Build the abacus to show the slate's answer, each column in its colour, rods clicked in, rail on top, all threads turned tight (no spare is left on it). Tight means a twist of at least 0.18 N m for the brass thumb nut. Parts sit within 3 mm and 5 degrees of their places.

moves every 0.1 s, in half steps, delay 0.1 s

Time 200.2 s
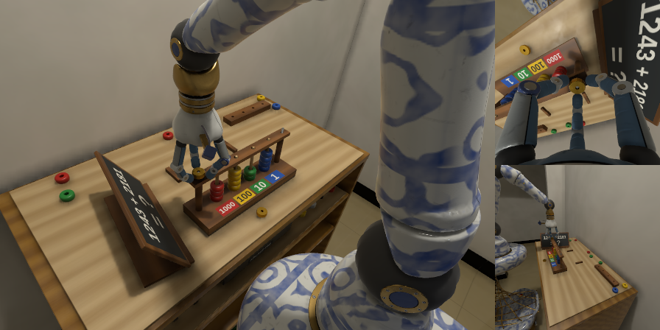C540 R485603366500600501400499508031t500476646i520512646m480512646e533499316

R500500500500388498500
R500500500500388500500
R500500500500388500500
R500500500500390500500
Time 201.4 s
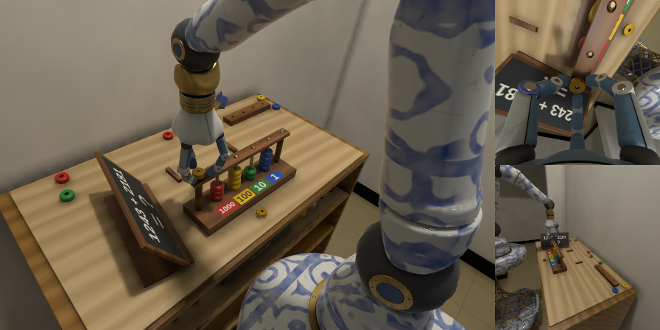C540 R485603366500600502562501421031t500476646i520512646m480512646e536498319

R502500500500500500500
hold
Rt500502500i498499500m502499500
R500498500500506500500t500504500i496498500m504498500
R500498500500514500500
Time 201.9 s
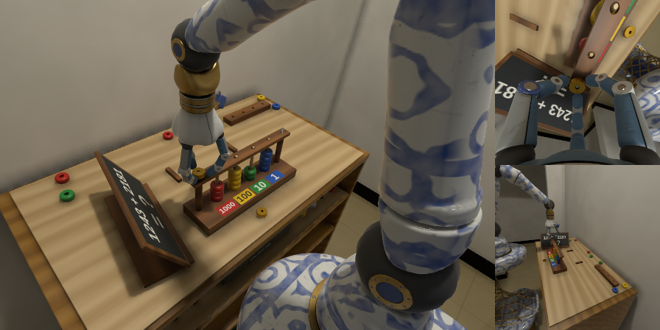C540 R485603366500600502562501421029t500478646i519511647m481511646e536498319

R500500500500528500500t500504500i496498500m504498500
R500500500500544500500t500502500i496498500m504498500
R500500500500572500500t500504498i494497497m505497497e492500491
R500500500500596500500t500508496i488494493m510493494
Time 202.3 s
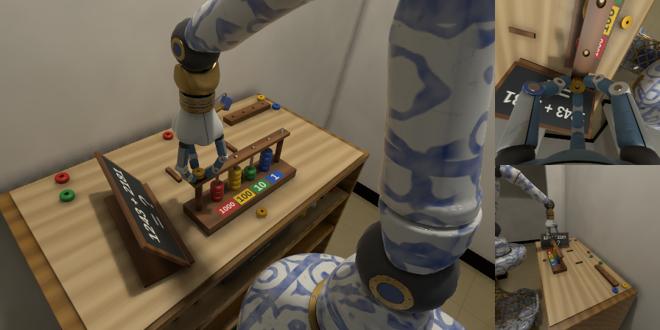C540 R485603366500600502544501410023t500480647i517509647m484510647e536498319

R500500500500606500500t500512494i484491490m515490491
R500500500500610502500m514491492
R500500500500610502500i485492492
R500498500500610500500
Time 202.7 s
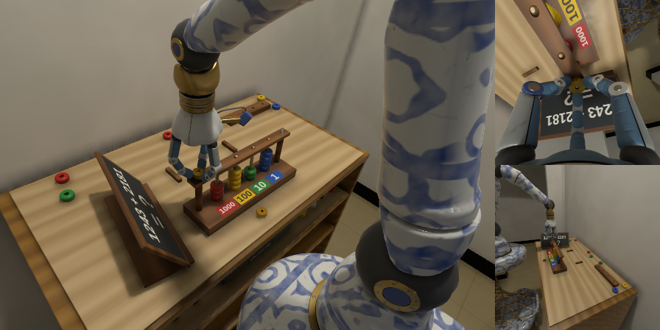C540 R485603366499600501459501409020t500481646i515508646m485509646e534499317

R500500500500608500500
R502500500500610500500
R502498500500610500500
R500498500500608500500
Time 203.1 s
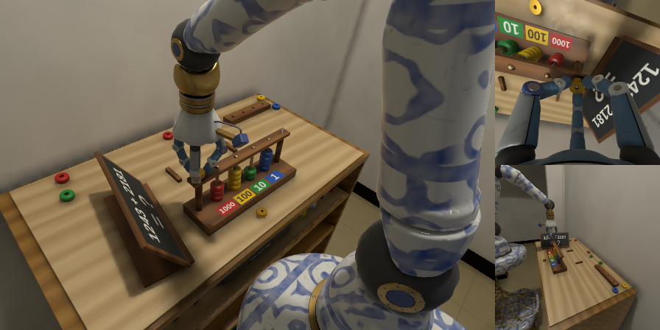C540 R485603366500600501409500459020t500482645i515509646m485509646e533499317

R502500500502608502500
R502500500502610502500
R502498500500610502500
R500498500500610500500
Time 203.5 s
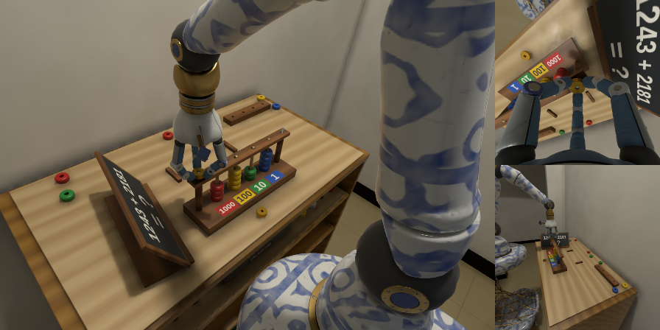C540 R485604366499600502408499539020t500482645i515509646m485509646e533499315

R500500500500610500500
R502500500500608502500
R502498500500608502500e491500488
R500498498500610502500
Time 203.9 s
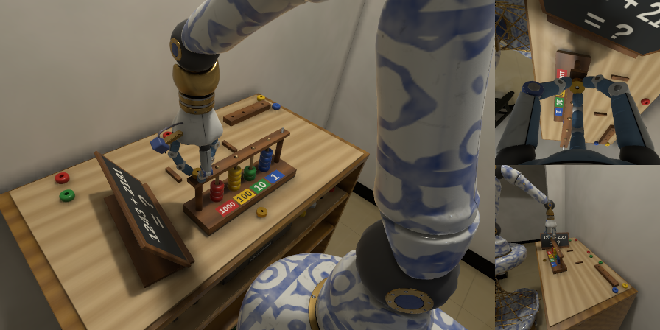C540 R485604366499600501477499597020t500482645i516509646m485509646e530499313

R500500498502610502500
R500498500500610502500
R500498500500610500500
R500500498500610500500m513490492
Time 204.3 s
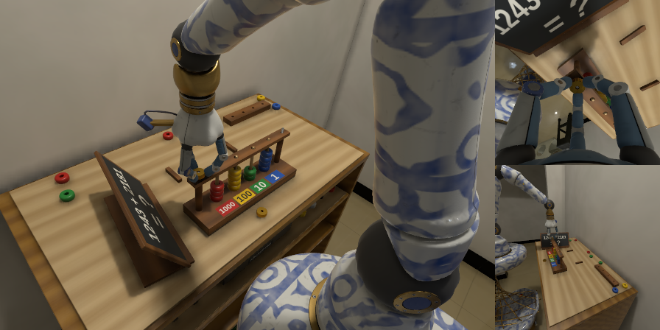C540 R485604366499600501547499588020t500482645i515509646m485510646e529499312

R500498498502610502500
R500498498502610502500
R500498500500608502500
R500498500500606502500
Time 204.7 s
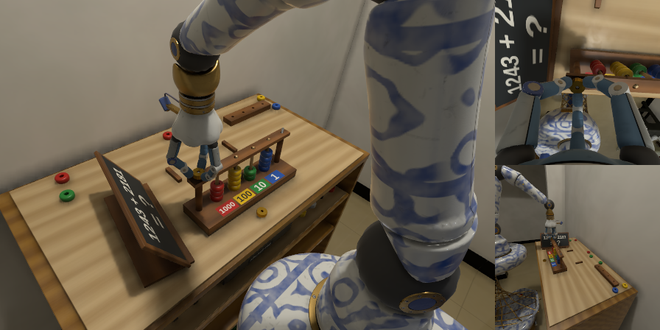C540 R485604366500600501597500524020t500482645i515509646m485509646e526500309

R500498500502598502500e481506479
R500498500502582502500
R500498500500548500500
R500498500500516500500
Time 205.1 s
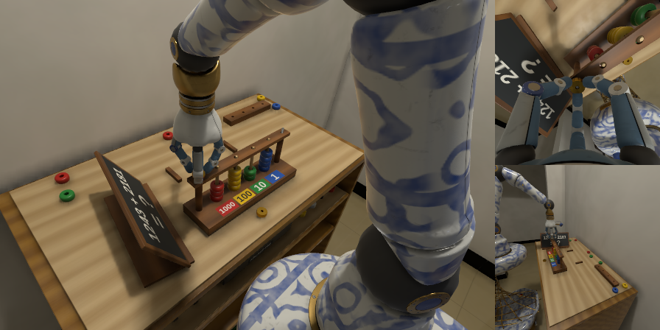C540 R485604366500600501586501450020t500482645i515509646m485509646e522501305

hold
R500498500500500500500
Rt500508496i489494494m510493494
R500498500500492500500t500503499i496498498m504497498
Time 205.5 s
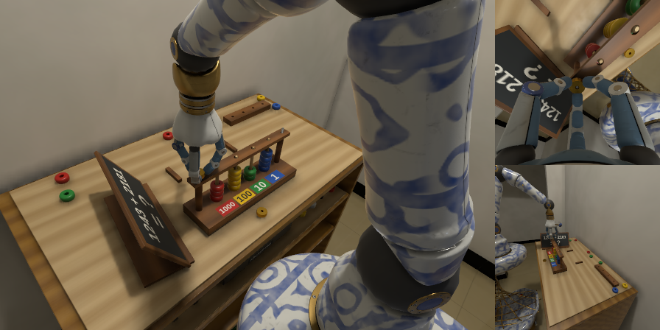C540 R485604366500600501585501447020t500482645i515509646m485509646e522501305

R500498500500478500500t500499500i501500500m499500500
R500498500500442498500t500499500i501500500m499501500
R500500500500406498500t500498500i502500500m499501500
R500500500498392498500t500498500i502500500m499501500
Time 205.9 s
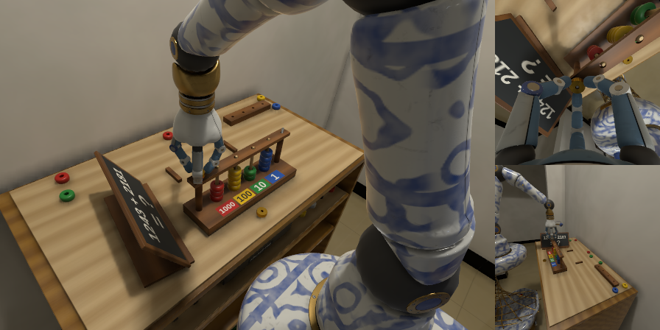C540 R485604366500600501594500467024t500480646i517510646m483509646e524501307

R500500500498390498500m499501500
R500500500500388498500i502501500m499501500
R500500500500386500500m499501500
R500500500498388500500t500499500m498501500
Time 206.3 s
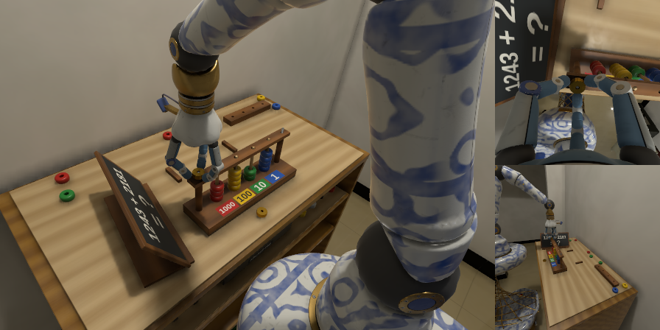C540 R485604366500600502582499558028t500478646i519511646m481510646e528499311

R500500500498390498500i501501500
R500498500500388498500i501501500
R502498500500388498500t500499500
R502500500498388498500
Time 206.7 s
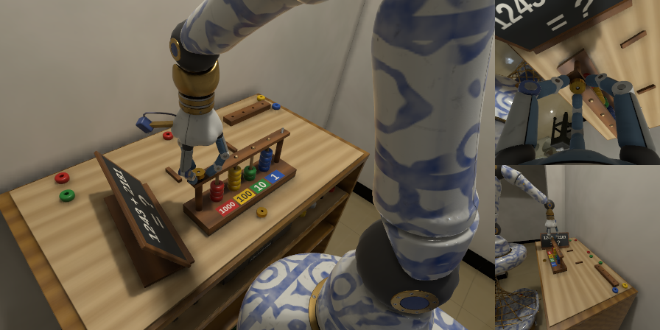C540 R485604366500600502510498599030t500477646i520512646m480511646e531499313

R500500500498388498500e501500504
R498500500500388500500
R500500500500388500500t500500501
R502500500500388498500m500501501
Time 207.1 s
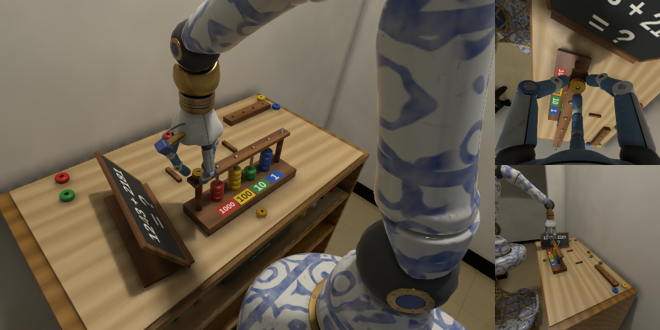C540 R485604366499600501440499580031t500476646i520512646m480511646e531499314

R500500500500388498500
R500500500498388498500
R500498500498388498500
R500498500500386500500
